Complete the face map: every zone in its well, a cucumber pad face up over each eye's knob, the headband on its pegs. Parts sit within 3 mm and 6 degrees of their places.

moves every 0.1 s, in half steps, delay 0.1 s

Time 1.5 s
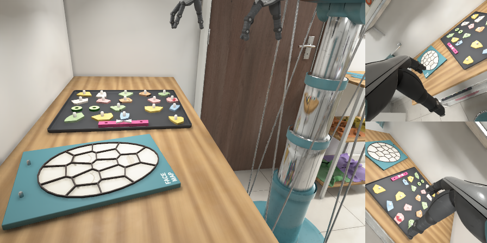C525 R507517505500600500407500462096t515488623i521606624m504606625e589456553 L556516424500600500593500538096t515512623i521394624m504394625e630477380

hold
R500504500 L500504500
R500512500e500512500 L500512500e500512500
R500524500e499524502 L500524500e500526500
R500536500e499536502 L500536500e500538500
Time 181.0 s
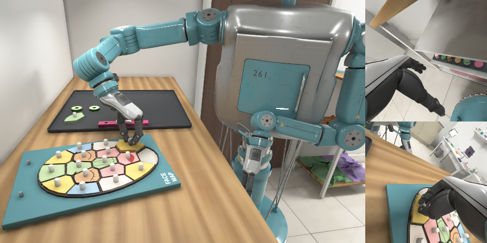C525 R468588397500600500590500456004t515535624i524554626m506555625e451530474 L563636414504599514531486594096t515512623i521394624m504394625e642590426

R500510500
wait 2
R500500500t500503499i499498499m500499499
Rt500501500i500500501m500499500
R500498500t500499500i500501500m500501500
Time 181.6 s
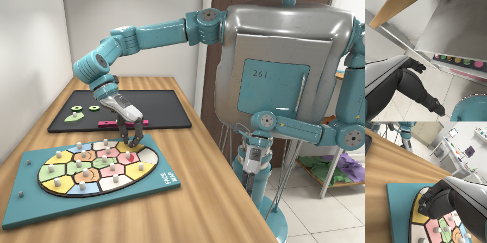C525 R468590397500600500590500456005t515535624i524554626m506555625e451531474 L563636414504599514531486594096t515512623i521394624m504394625e642590426

Rt500498500i500502500m500502500
Rt500498500i500503499m500503500
R500494500t500498500i501507501m500503500
R500474500t500495500i500508498m500506500
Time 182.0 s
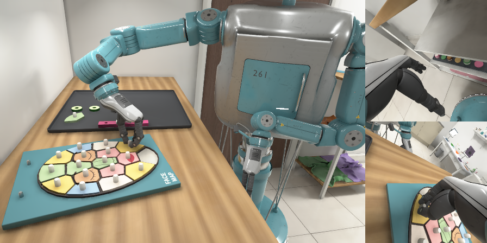C525 R468589397500600500590500456009t515533624i524555627m506558625e451531474 L563636414504599514531486594096t515512623i521394624m504394625e642590426

R497454501501504498500t500497500i500508499
R483458504501518498500t500499500i500505499
R468474505498534499500
R451488509500548500500
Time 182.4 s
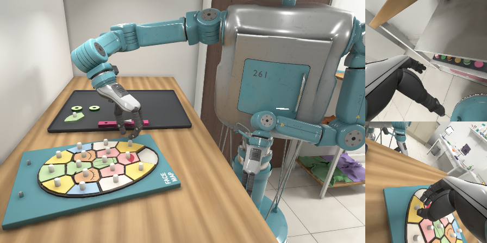C525 R466582397500600501586500448019t515530625i524563626m506563625e450528476 L563636414504599514531486594096t515512623i521394624m504394625e642590426

R445492512500556500500
R444496514500562500500i500499500
R444498516500562500500
R446500517500562500500
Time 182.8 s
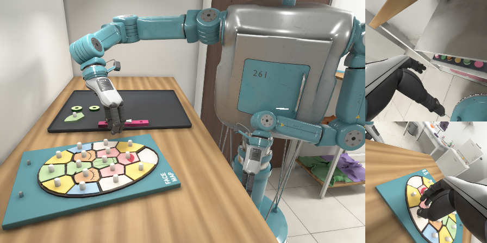C525 R455580400500600500558500418018t515530625i524563626m506563625e450522485 L563636414504599514531486594096t515512623i521394624m504394625e642590426

R447500520500562500500
R448498521499562502500
R450500522499562502500
R453500525500562500500
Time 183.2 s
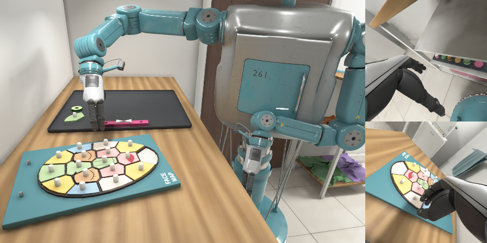C525 R443580404500600500516500401018t515530625i524563626m506563625e452514494 L563636414504599514531486594096t515512623i521394624m504394625e642590426

R454500527500562500500
R456500528498562499500e509480523
R457500530498562499500
R459500531500562500500
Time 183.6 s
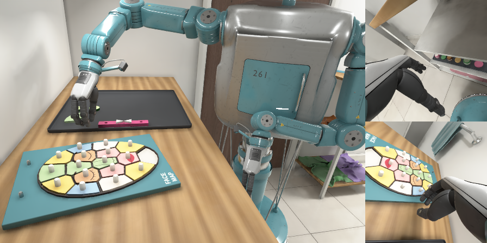C525 R434580410500600500472500404018t515530625i524563626m506563625e454508499 L563636414504599514531486594096t515512623i521394624m504394625e642590426

R458500535500562500500
R460500536500562500500
R462500537500564500500
R463500538500564500500
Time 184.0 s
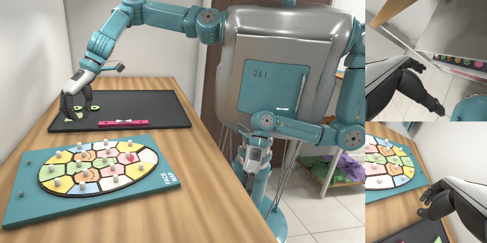C525 R426580416500600500438500422018t515530625i524563626m506563625e455505502 L563636414504599514531486594096t515512623i521394624m504394625e642590426

R467500540500562500500
R467500543500562500500
R469500544500562500500
R470500547500562500500
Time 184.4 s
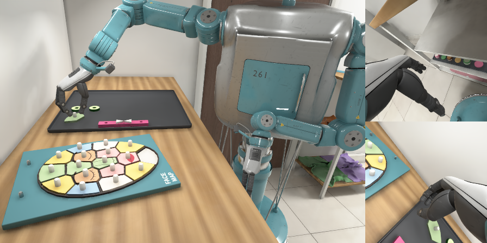C525 R418580426500600500407500462018t515530625i524563626m506563625e456505503 L563636414504599514531486594096t515512623i521394624m504394625e642590426

R471500548500562500500
R473502549500562500500
R475504550500562500500
R477506554502562501500
